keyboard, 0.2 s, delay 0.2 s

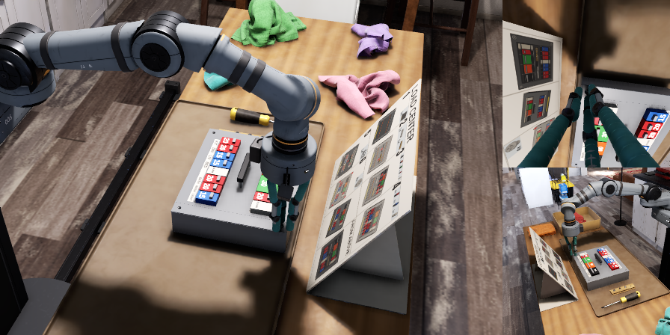R 89 916 910, 0 100 0, -80 0 -60, 16. Base. Camera 1837, 2 65 76, 100 -3 0

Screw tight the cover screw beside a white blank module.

> w1 x8
